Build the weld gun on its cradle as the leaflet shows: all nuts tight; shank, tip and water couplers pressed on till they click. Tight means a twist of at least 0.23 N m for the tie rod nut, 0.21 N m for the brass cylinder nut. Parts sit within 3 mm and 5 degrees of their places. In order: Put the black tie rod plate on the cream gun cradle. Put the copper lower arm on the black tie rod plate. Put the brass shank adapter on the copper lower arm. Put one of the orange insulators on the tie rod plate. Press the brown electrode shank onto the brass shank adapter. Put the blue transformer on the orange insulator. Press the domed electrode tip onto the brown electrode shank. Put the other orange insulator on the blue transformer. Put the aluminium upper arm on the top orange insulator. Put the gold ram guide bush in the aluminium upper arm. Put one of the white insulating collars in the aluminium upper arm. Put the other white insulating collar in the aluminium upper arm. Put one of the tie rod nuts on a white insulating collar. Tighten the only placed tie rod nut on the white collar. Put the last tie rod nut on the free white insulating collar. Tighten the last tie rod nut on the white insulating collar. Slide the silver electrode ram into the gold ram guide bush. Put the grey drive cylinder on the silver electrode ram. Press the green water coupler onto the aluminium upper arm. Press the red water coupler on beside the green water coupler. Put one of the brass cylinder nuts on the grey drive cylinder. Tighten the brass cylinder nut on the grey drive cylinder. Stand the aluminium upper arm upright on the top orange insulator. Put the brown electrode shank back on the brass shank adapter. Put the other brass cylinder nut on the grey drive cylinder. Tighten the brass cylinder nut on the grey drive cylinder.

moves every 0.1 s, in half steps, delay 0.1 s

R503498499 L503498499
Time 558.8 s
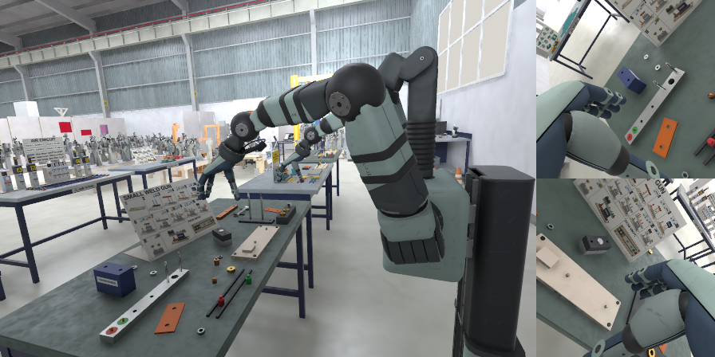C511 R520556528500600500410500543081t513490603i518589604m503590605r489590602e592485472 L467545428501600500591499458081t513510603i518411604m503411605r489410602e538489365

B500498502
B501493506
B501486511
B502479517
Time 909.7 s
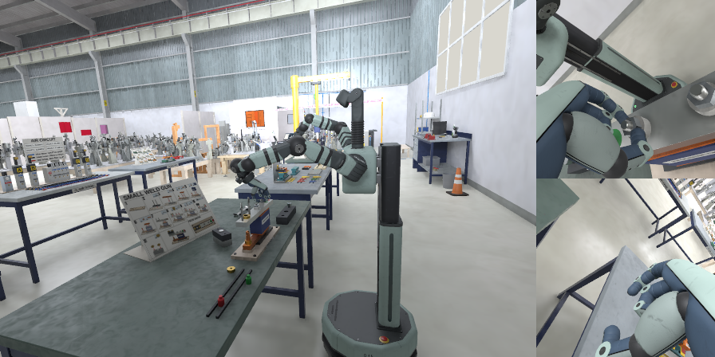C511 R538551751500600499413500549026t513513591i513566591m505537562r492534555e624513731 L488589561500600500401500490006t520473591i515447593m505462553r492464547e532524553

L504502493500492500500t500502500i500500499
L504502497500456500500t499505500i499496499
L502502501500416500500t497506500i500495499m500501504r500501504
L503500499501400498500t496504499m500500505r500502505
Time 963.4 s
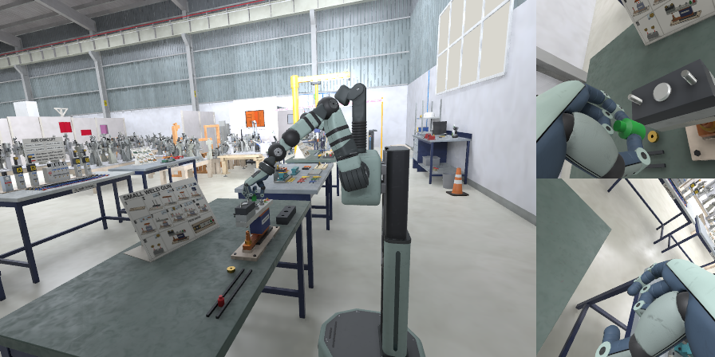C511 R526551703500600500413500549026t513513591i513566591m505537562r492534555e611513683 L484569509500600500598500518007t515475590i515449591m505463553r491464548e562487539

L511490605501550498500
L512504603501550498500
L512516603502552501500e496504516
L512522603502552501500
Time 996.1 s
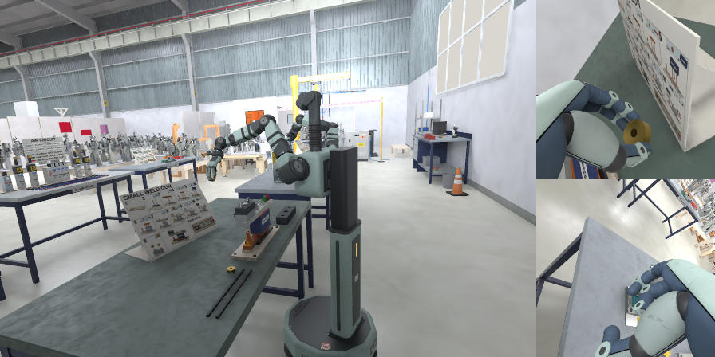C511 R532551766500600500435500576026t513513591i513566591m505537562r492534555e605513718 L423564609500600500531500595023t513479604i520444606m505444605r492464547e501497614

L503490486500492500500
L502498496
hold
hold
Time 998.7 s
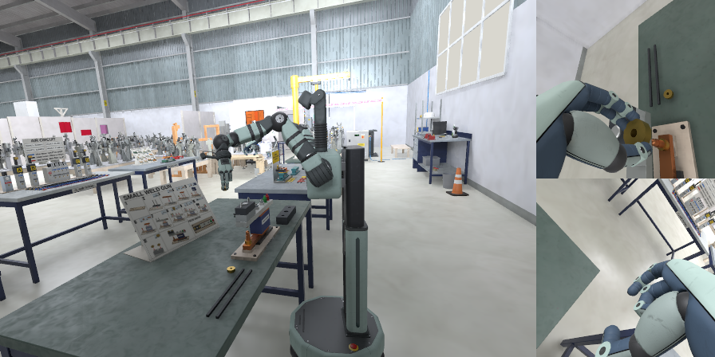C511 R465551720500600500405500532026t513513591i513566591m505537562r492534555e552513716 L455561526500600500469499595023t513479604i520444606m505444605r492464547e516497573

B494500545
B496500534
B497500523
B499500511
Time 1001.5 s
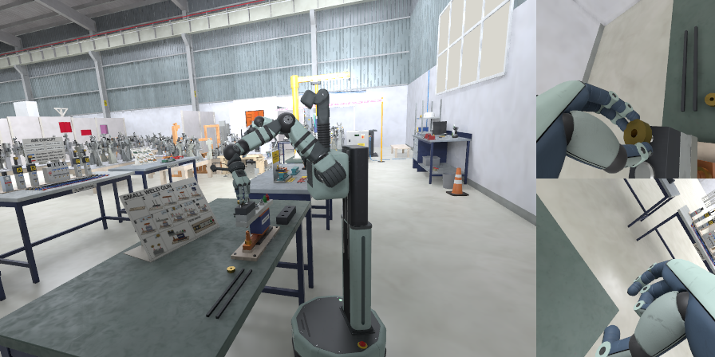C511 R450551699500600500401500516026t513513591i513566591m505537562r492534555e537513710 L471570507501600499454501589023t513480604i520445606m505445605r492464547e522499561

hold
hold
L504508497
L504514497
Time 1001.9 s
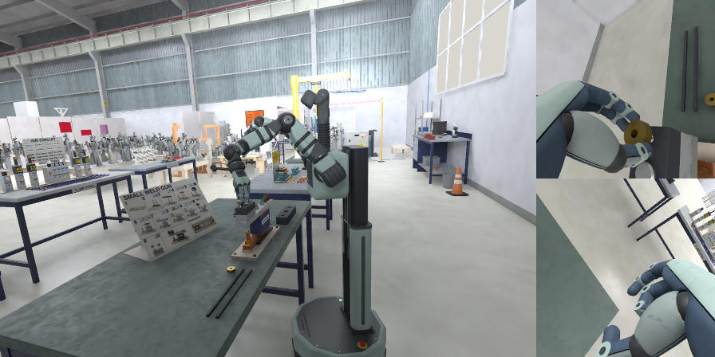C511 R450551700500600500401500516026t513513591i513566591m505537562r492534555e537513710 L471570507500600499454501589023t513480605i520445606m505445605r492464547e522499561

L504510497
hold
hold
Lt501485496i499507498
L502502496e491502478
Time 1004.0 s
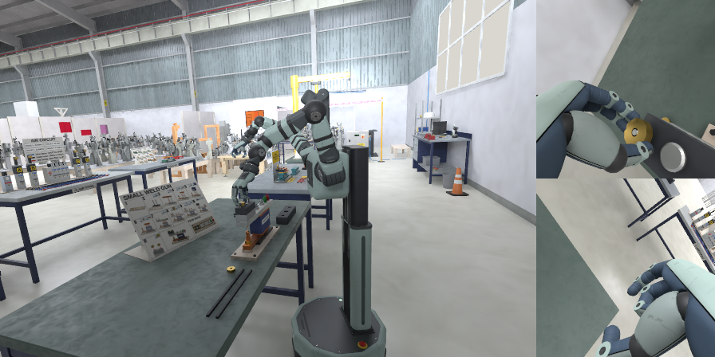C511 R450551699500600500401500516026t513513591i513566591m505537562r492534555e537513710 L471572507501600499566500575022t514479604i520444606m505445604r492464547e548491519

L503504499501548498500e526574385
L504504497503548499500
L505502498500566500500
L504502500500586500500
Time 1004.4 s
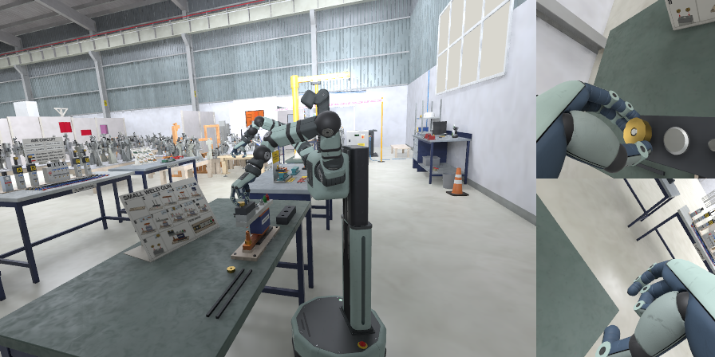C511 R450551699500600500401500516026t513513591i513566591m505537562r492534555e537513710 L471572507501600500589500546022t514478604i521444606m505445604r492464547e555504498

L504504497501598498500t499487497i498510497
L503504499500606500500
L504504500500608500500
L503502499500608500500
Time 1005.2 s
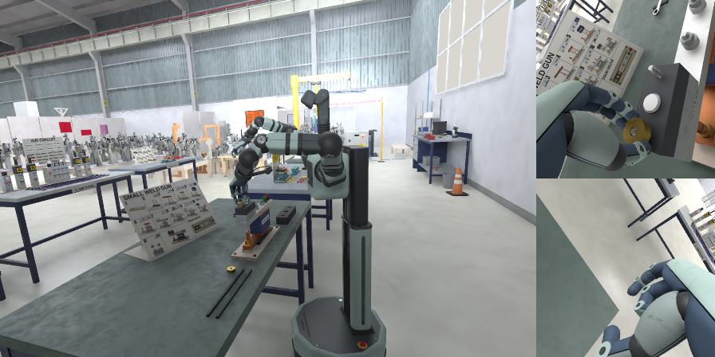C511 R450551699500600500401500516026t513513591i513566591m505537562r492534555e537513710 L471572507501600499552499414022t512477604i520443606m505443605r492464547e550518488

L502502496500608500500
L501502498498608499500
L503502499498608499500e413492586
L504502497498608499500e432504566
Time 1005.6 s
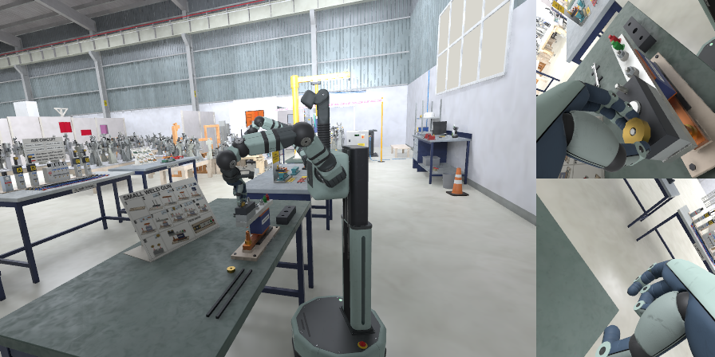C511 R450551699500600500401500516026t513513591i513566591m505537562r492534555e537513710 L471572507500600500475500403022t512477604i520443606m505443605r492464547e529509506

L504502497498610499500e445512555
L504502497498610499500
L504502497498608499500e460508556
L504502497498606499500t502488496m500506498
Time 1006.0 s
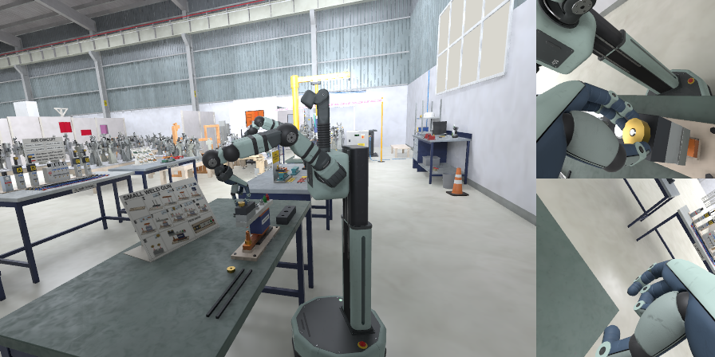C511 R450551699500600500401500516026t513513591i513566591m505537562r492534555e537513710 L471572508500600500412500452022t511478604i520444606m505443605r492464547e518510519

L504500497499578497500
L504500497499534497500
hold
hold
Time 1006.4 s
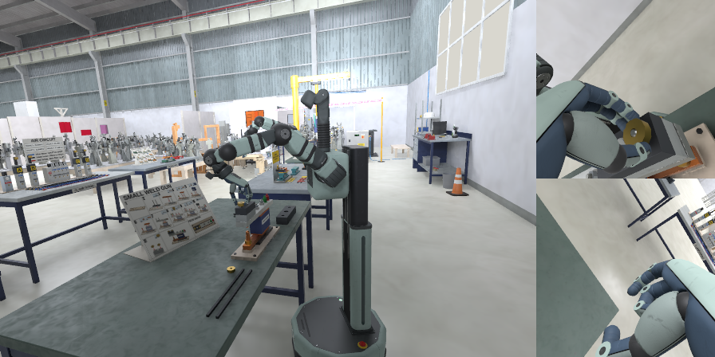C511 R450551700500600500401500516026t513513591i513566591m505537562r492534555e537513710 L471572508501600500400501504022t512479604i520444606m505444604r492464547e513510528

Lt502488497i499509498m500504499
Lt501494499i500504499m500502500
L502502496499498502500t501500500i500499500m500499500
L502502496499490502500t500501500
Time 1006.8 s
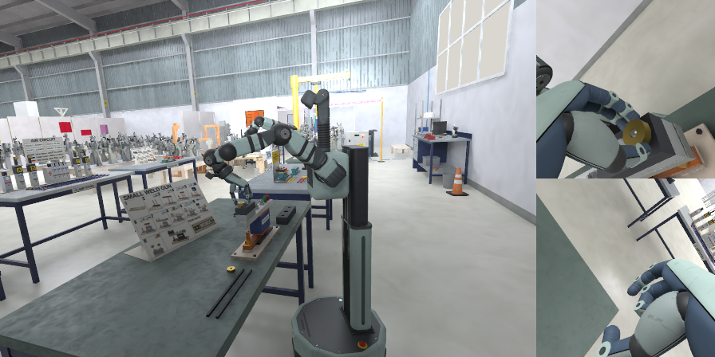C511 R450551700500600500401500516026t513513591i513566591m505537562r492534555e537513710 L471572508501600500400501504023t512479604i520444606m505444605r492464547e513510529

L502502496500454500500i500499500m500499500
L504502497502416501500t500501500i500499500m500499500
L505500496502398501500t500502500i500498500m500498500
L504498497500394500500t500505500i499494500m500495500r500501501
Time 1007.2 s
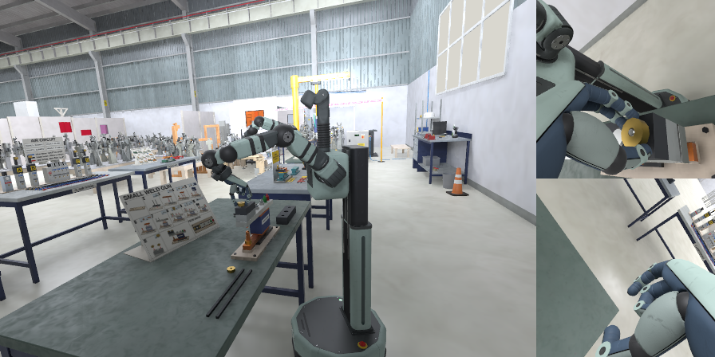C511 R450551699500600500401500516026t513513591i513566591m505537562r492534555e537513710 L471573507501600500408500461027t512481604i520442606m505441605r492464547e516511521

L504498500499394502500t501504500m500495500r500501504
L504498502501396503500m501496500r500501504
L504498502501394503500m501499500r500501505
L503500499502394501500r500501505
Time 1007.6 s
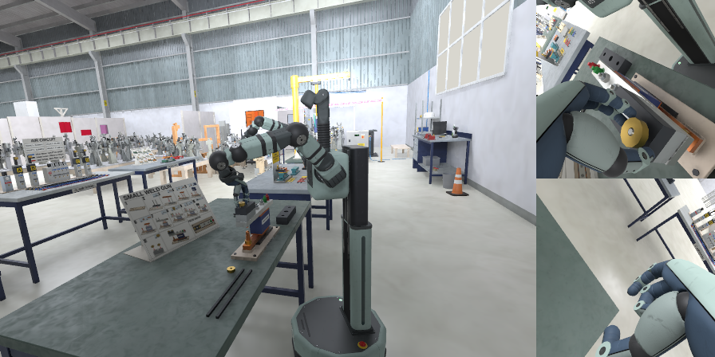C511 R450551699500600500401500516026t513513591i513566591m505537562r492534555e537513710 L471573507500600500465500407036t512485604i519436606m505436605r492465550e527510507

L503500499502396501500m500501500
L503498499500400500500
L504498502500418500500r500500501e569512462
L502498501500438500500
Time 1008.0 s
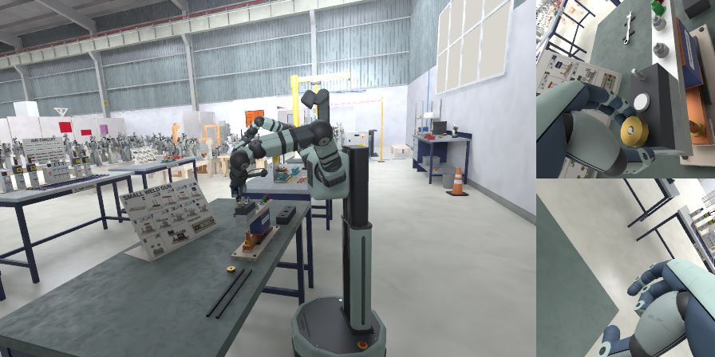C511 R450551699500600500401500516026t513513591i513566591m505537562r492534555e537513710 L471573507501600500539499408036t512485604i519436606m506436605r492466555e546509496

L500498500499450502500
L499500502499452502500e531530471
L500500504502436501500
L504500502500416500500
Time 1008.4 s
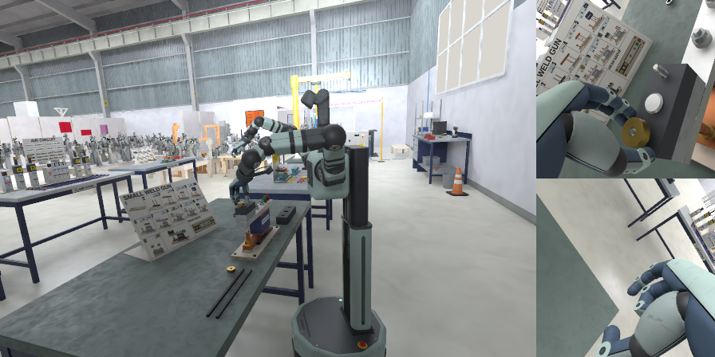C511 R450551699500600500401500516026t513513591i513566591m505537562r492534555e537513710 L471573508501600500573499432036t512485604i519436606m505437605r492466555e556513489

L506498497498402499500e508558468
L503498499500396500500e484530487
L502500501500394500500e467486512
L501500503498394499500
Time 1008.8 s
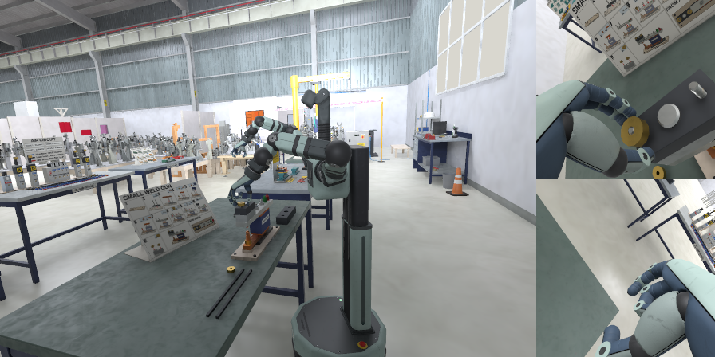C511 R450550699500600500401500516026t513513591i513566591m505537562r492534555e537513710 L471573507501600501600499499036t512485604i519436606m505437605r492466555e558527482

L501498503500394500500
L501498503500394500500e435388604
L502500501500394500500e432382640
L503496499499392502500e427404658
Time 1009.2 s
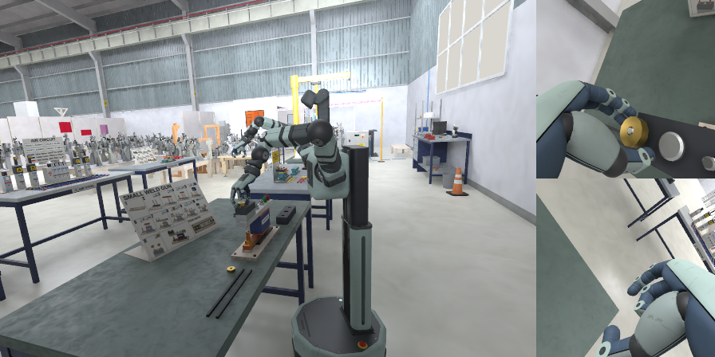C511 R450551699500600500401500516026t513513591i513566591m505537562r492534555e537513710 L471573508502600500571499571036t512485604i519436606m505437605r492466555e547509496

L503496499499392502500e425442659
L500498500499392502500e420476655
L499498497499394502500e418506642
L500498496500394500500e417534626
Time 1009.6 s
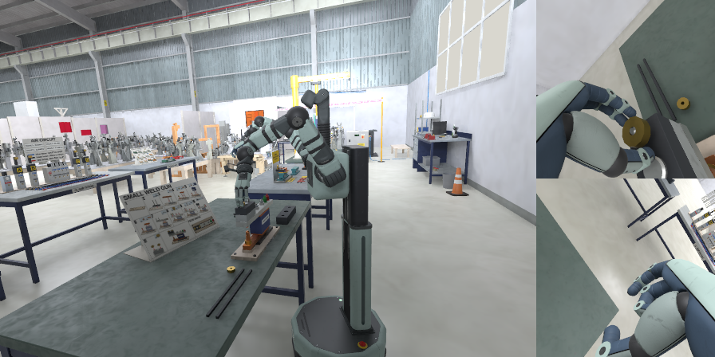C511 R450551700500600500401500516026t513513591i513566591m505537562r492534555e537513710 L471573508501600500497500600036t512485604i519436606m505437605r492466555e531494529

L504498497502398501500e417558608
L503498499500402500500e416582585
L502498501500422500500
L501500503501462503500
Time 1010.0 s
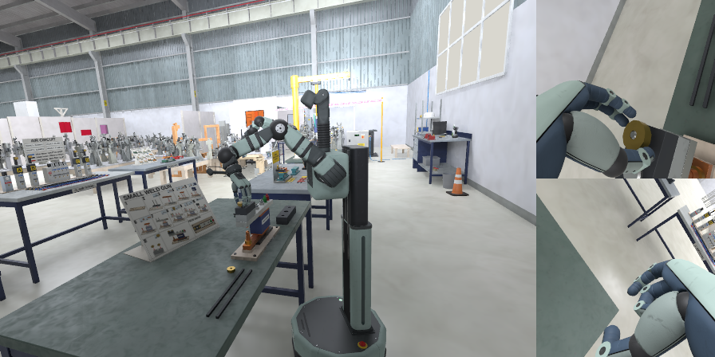C511 R450551700500600500401500516026t513513591i513566591m505537562r492534555e537513710 L471572507501600499429501571036t512485604i519436606m505437605r492466555e513506553

L504500500502490501500
hold
hold
hold
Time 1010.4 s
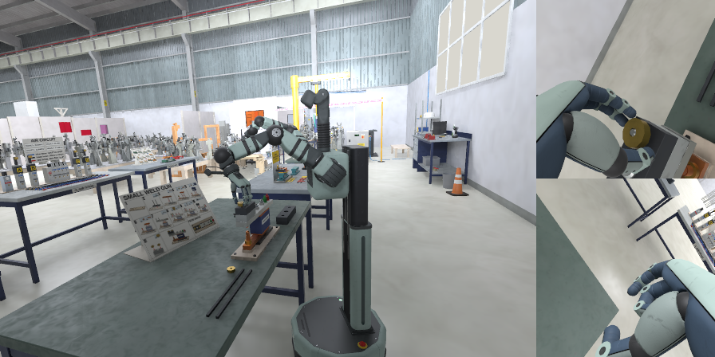C511 R450551699500600500401500516026t513513591i513566591m505537562r492534555e537513710 L471572508501600500422501563036t512485604i519436606m505437605r492466555e509511556

hold
hold
Le490514497
Lt500498500i501504499m500503500
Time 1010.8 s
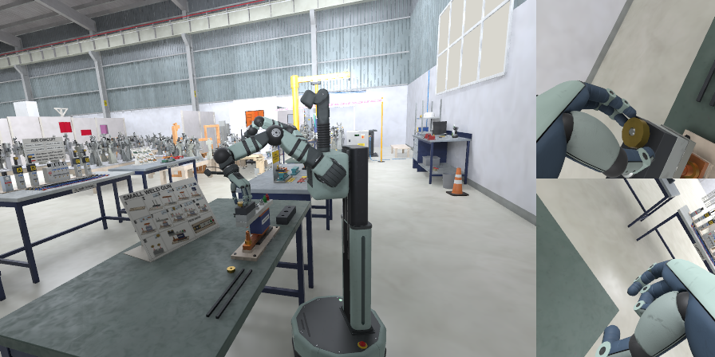C511 R450551700500600500401500516026t513513591i513566591m505537562r492534555e537513710 L471572508501600500423501563036t512485604i519436606m505437605r492466555e509511556

Lt500496500i501506499m500505500
L504502497500502500500i500505500
Lt500497500i500504500m500505500
Lt500497500i500504500m500505500
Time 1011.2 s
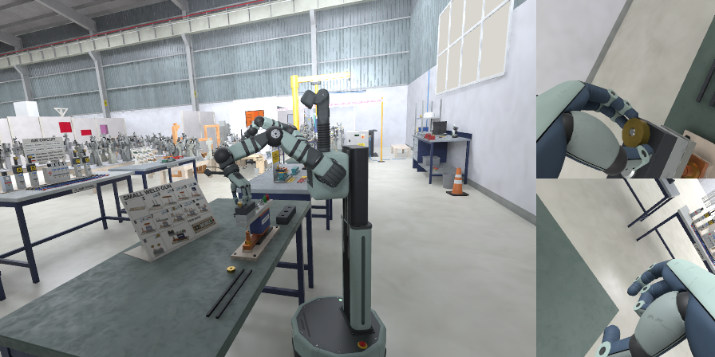C511 R450551699500600500401500516026t513513591i513566591m505537562r492534555e537513710 L471573508501600500423501564028t513482604i520442605m505441605r492466555e508512555

Lt500497500i500505500m499500500
L504502497500512500500t500501500i499500500m500501500e512484495
L504502497500546500500t500495499i499502499m500503499
L504500497500576500500t501490498i499504499m500506498r500500497
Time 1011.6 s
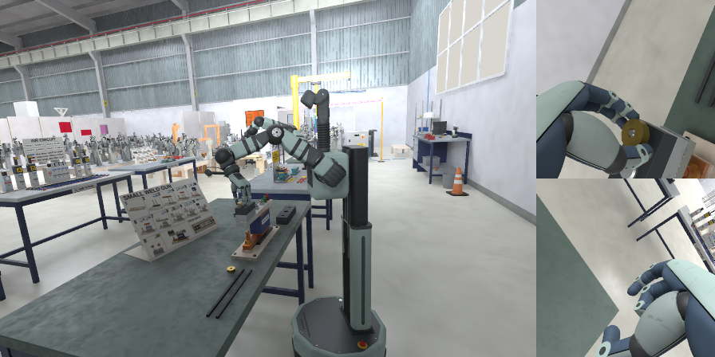C511 R450551699500600500401500516026t513513591i513566591m505537562r492534555e537513710 L471573507501600500429501570026t512481604i520443605m505442605r492466555e510510554

L504498497500594500500m500505498
L503498499500602500500i500505499
L503500499501606503500t499490498m500504499r500500498
L501500498502606501500t499489497i499506498m500505498r500500498
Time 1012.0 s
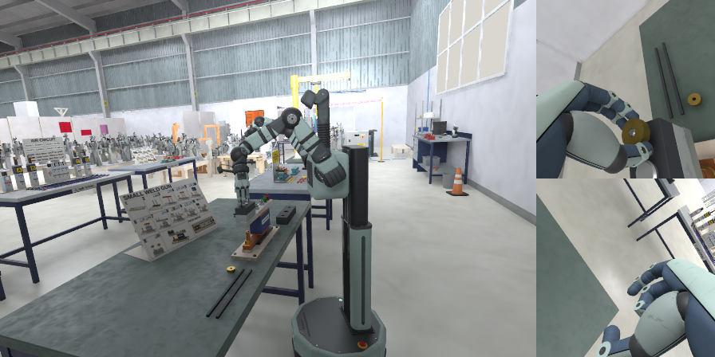C511 R450551699500600500401500516026t513513591i513566591m505537562r492534555e537513710 L471573508501600499493501600023t514479604i520444605m505444605r492466552e526494545

L503500499500606500500t499488497i499507498m500506498r500500498
L504500497500602500500t499488497m500507498r500500498
L504500497500578500500r500500498
L503500499500552500500r500499498e541520413
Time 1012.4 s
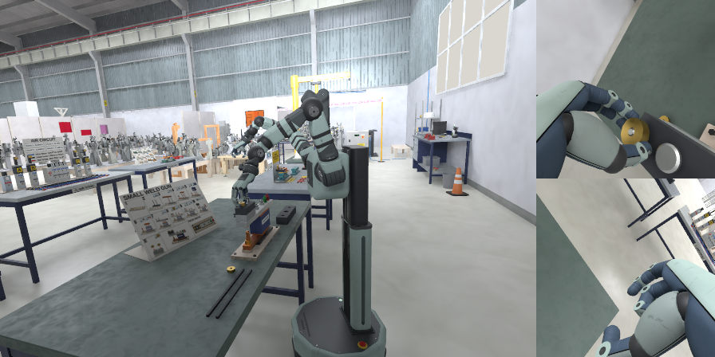C511 R450551699500600500401500516026t513513591i513566591m505537562r492534555e537513710 L471573508501600500564500577023t513479604i520444605m505444605r492466550e545487531

L502500501500540500500e527552370
L503500499500536500500e520570366
L504500497500536500500t502488497r500499499e515570393
L504500497501538498500e515572411
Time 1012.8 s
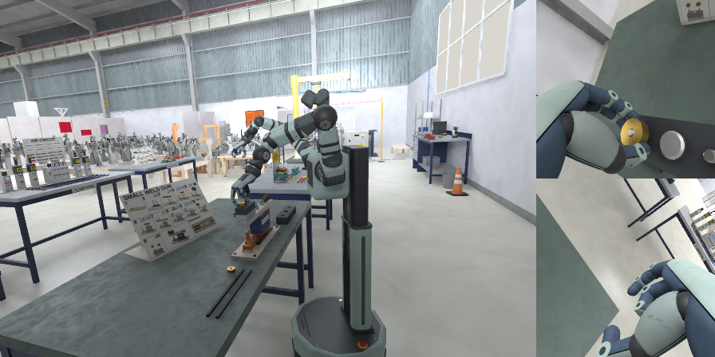C511 R450551699500600500401500516026t513513591i513566591m505537562r492534555e537513710 L471573508500600499585500553022t512479604i520444605m505444605r492465548e553496507

L503500499501556498500t501492498i499505499m500505498
L502500501500578500500t500492498r500499499e522612410
L502500501500592500500t500491498e512616425
L503500499498602499500t500489498i500506499m500506498e494600450
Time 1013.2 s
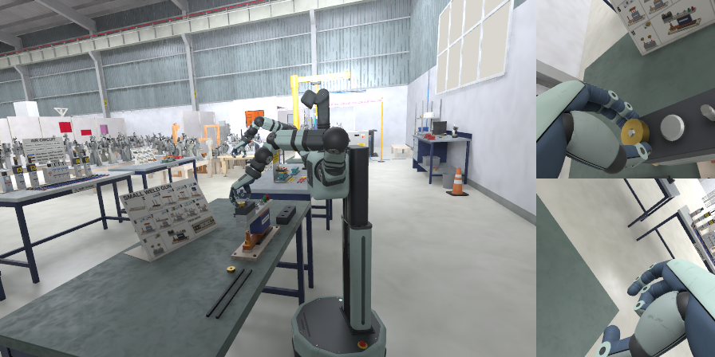C511 R450551699500600500401500516026t513513591i513566591m505537562r492534555e537513710 L471573508500600500600500508023t512480604i520444605m505444605r492464547e558516487

L503500499498606499500t500491499i500505499m500504499e481554479
L503500499498606499500t500491498m500505498
L503500499498606499500t500489497i499506498
L503500499500608500500t500488497i499507498m500506498
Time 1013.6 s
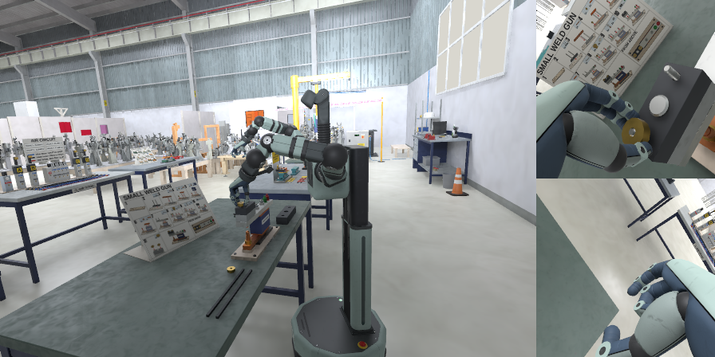C511 R450551699500600500401500516026t513513591i513566591m505537562r492534555e537513710 L471573507501600500576499435023t513479604i520444606m505444605r492464547e555529481

L503500499500608500500t500488497i499508498m500507498
L501500498498606499500
L500500500497606501500
L500498500497606501500e409458606
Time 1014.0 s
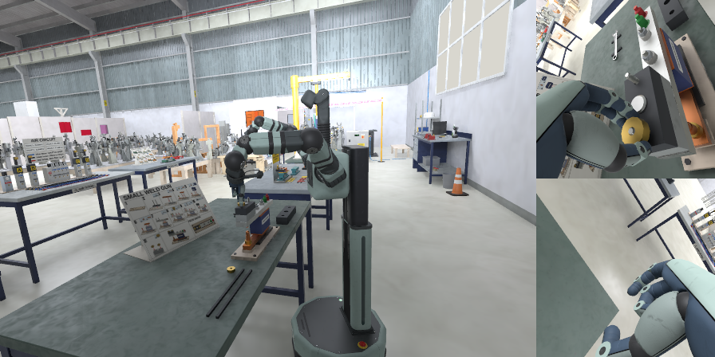C511 R450551699500600500401500516026t513513591i513566591m505537562r492534555e537513710 L471573508501600500506500400022t513478604i521443605m506444605r492464547e538515495

L504498497498608499500
L506498497496608498500e439496570
L504498497496606498500e453506552
L505498496497606501500e456510550
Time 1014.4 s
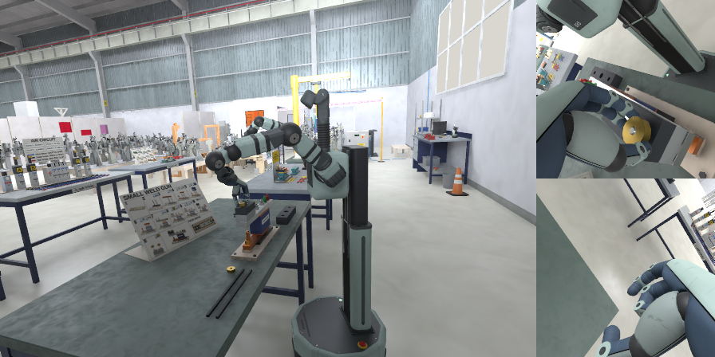C511 R450551700500600500401500516026t513513591i513566591m505537562r492534555e537513710 L470573508500600500432501427022t513478604i521443606m505445605r492464547e522510514

L505498496498606499500e463510550
L504498497498606499500
L504498497498578499500
L504496497500536500500
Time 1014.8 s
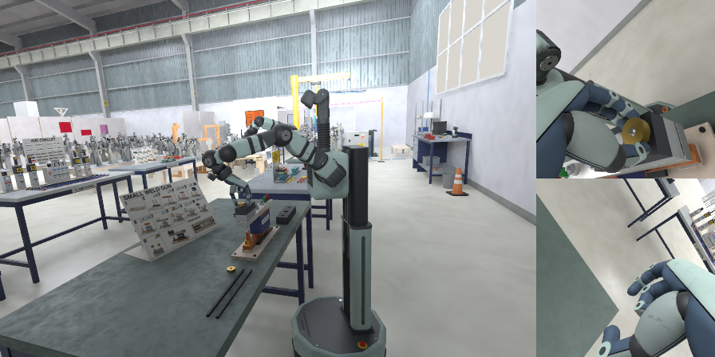C511 R450551700500600500401500516026t513513591i513566591m505537562r492534555e537513710 L471573508501600500400501496022t512478604i521444606m505444605r492464547e514510525

L503496495499508502500t501491498i498507498m500505498
hold
Lt502489497
Lt501495499i500503499m500503499
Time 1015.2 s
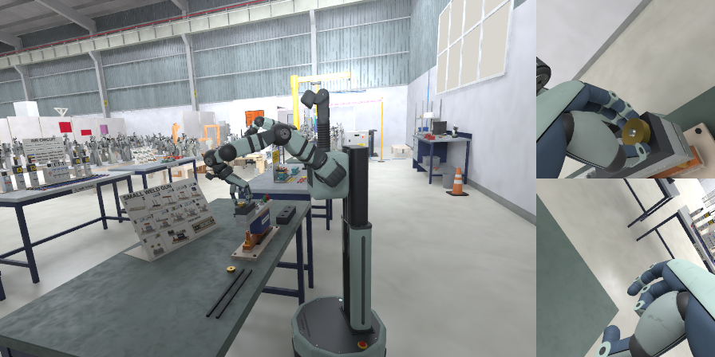C511 R450551700500600500401500516026t513513591i513566591m505537562r492534555e537513710 L471573508501600500400501505023t511479604i520444605m505444605r492464547e513510529

L502498496t501500500i501500500m500500501
Li501499500m500499500
L504498497500496500500t500501500i500499500
L504500497500468500500m500499499
L502500496499428502500t500501500i500498500m500499500
L502500496501402503500t501505500i500494500m500494500r500500501
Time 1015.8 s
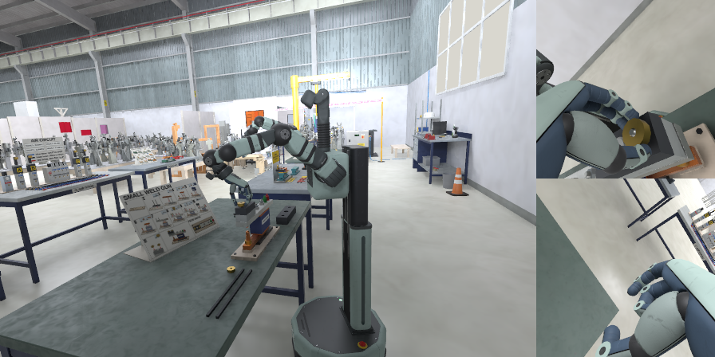C511 R450551700500600500401500516026t513513591i513566591m505537562r492534555e537513710 L471573508501600500400501495026t511481604i521442606m505442606r492464547e514510527

L504500497502394501500t501506500m500493500r500501504
L505500498502394501500t501504500r500503505
L504498500499396502500t501501500i499499500m500498500r500502506
L504498502499396502500m500501500
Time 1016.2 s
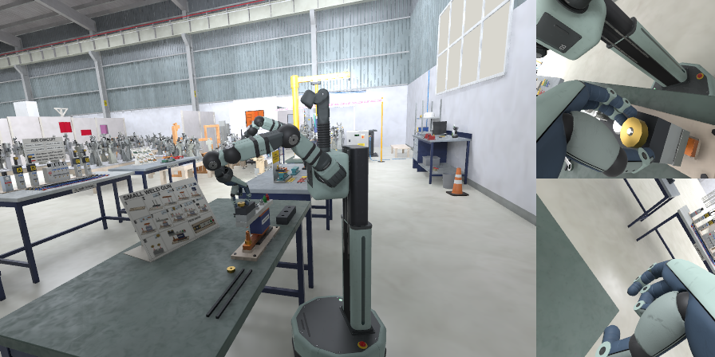C511 R450551699500600500401500516026t513513591i513566591m505537562r492534555e537513710 L471573507501600500432500426037t512485604i521436606m505435606r492465550e522511512

L504498502502394501500r500500503
L503498499502394501500r500500502
L503500499502394501500
L502500501500410500500e577512456
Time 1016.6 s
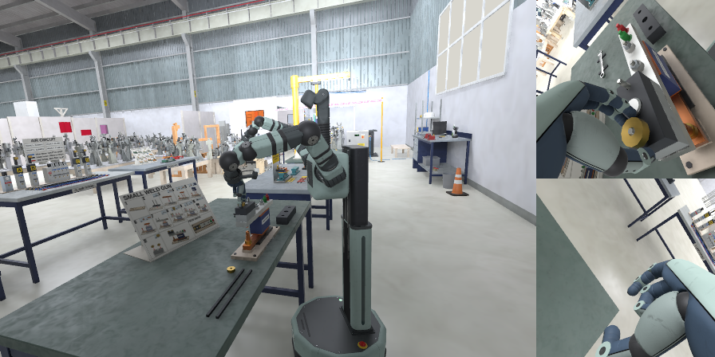C511 R450551699500600500401500516026t513513591i513566591m505537562r492534555e537513710 L471573507501600500506500400036t512485604i520436606m505436606r492466555e539509499

L502498501500434500500
L502498501499448502500
L499500502499452502500
L501500503500446500500
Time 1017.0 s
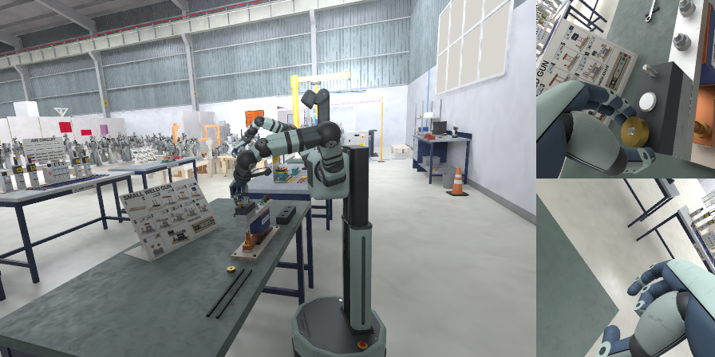C511 R450551699500600500401500516026t513513591i513566591m505537562r492534555e537513710 L471573507501600500558499418036t512485604i520436606m505436606r492466555e553511492

L502498501500428500500
L504498497500412500500e514574455
L505498498500402500500e499546477
L504500500500396500500e479512498
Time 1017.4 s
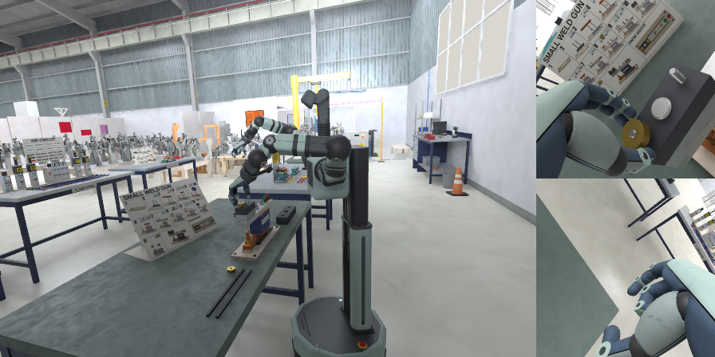C511 R450551699500600500401500516026t513513591i513566591m505537562r492534555e537513710 L471573508501600500591499459036t512485604i520436606m505436606r492466555e559524483

L502500501498394499500e460466525
L501498503498394499500
L500498504500394500500e438396585
L501498503499394502500e434382619
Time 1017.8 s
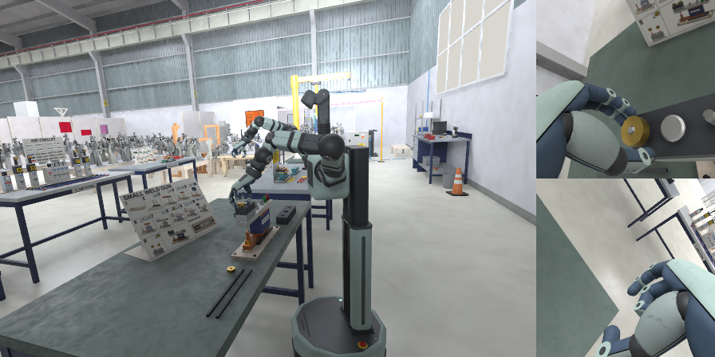C511 R450551699500600500401500516026t513513591i513566591m505537562r492534555e537513710 L471573507502600500593499536036t512485604i520436606m505436606r492466555e552518487

L503498499499392502500e431392647
L503498499501392503500e426420660
L500498500501392503500e422456660
L500498500500394500500e418490649
